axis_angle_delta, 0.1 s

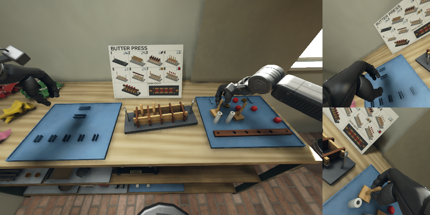R 601 -231 90, -1 0 -100, 94 35 0, 5, tips 16 35 124, 24 55 125, 6 54 126, -10 40 63, -21 39 57. L 417 415 238, 0 0 -100, -97 -26 0, 26, tips 15 -26 124, 24 -67 126, 7 -68 125, -10 -40 66, -21 -39 60. Base. Head 6 37. Camera 153 9 498, 69 8 -72, 10 -99 -1

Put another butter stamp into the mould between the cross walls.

right position: 0.0 0.0 2.1; gripper: 0.0; thumb: 0.0 0.5 -0.1; index: 0.0 -0.1 -0.1; middle: 0.0 -0.3 -0.2; ring: 0.0 0.0 -0.2; little: 0.0 0.1 -0.2
left position: 0.0 0.0 0.0; gripper: 2.6; thumb: 0.0 0.1 0.0; index: 0.0 0.0 0.0; middle: 0.0 0.0 0.0; ring: 0.0 0.0 0.0; little: 0.0 0.0 -0.1
base: 0.0 0.0 0.0
